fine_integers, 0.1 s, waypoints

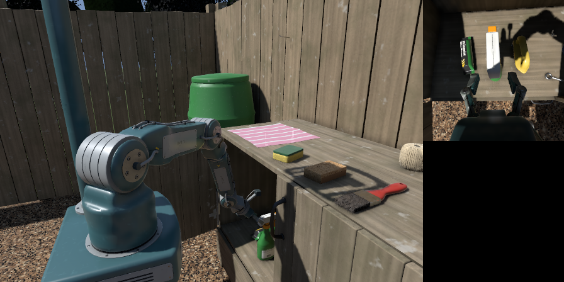R 555 369 516, 71 3 -70, 3 -100 -1, 50. Base. Camera 59 -554 1205, 29 91 -30, 95 -31 -4
55465,36928,51610,-28782,-440,-12093,4979,0,0,0

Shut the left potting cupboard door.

53413,36828,52151,-28832,-428,-12148,4979,-39,59,-2
